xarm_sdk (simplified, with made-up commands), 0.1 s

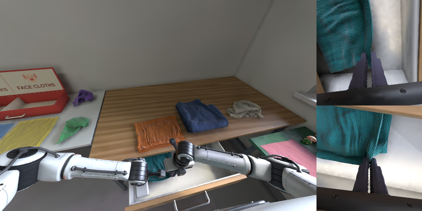R 310 -130 713, 0 11 -99, 1 -99 -11, 5. L 311 26 713, 13 0 -99, -99 0 -13, 9. Base. Head -12 42. Camera 152 -17 1369, 73 -15 -67, -21 -98 0
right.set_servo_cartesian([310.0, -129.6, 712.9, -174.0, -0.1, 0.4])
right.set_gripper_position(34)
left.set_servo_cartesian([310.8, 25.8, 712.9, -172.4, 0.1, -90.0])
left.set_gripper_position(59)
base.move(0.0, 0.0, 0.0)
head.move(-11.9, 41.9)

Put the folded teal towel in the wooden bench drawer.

right.set_servo_cartesian([315.1, -129.7, 708.9, -173.7, -0.1, 0.2])
right.set_gripper_position(0)
left.set_servo_cartesian([315.9, 25.7, 708.9, -172.5, 0.0, -90.0])
left.set_gripper_position(29)
base.move(0.1, 0.0, 0.0)
head.move(-11.8, 41.9)
